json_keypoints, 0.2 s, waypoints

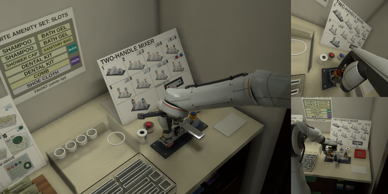R 613 27 81, -2 0 -100, 81 -58 -2, 22, tips 21 36 176, 21 98 178, 9 61 105, -14 57 94, -30 56 84. Base. Camera -11 595 964, 61 -47 -64, -64 -76 -6
{"arm": {"points": [615.3, 26.6, 201.3, 596.0, 39.3, 81.8, 630.1, 14.9, 81.0], "thumb": [20.8, 36.3, 176.1], "index": [21.2, 97.6, 177.6], "middle": [9.1, 61.4, 105.0], "ring": [-14.3, 57.2, 94.0], "little": [-30.2, 55.6, 84.2]}, "base": [0.0, 0.0, 0.000]}

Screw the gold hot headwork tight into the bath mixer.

{"arm": {"points": [614.3, 25.7, 202.9, 593.4, 32.1, 83.1, 633.0, 20.9, 82.6], "thumb": [21.0, 36.4, 176.1], "index": [20.9, 96.7, 177.4], "middle": [9.0, 61.7, 105.6], "ring": [-14.4, 58.0, 93.2], "little": [-29.8, 55.7, 84.2]}}
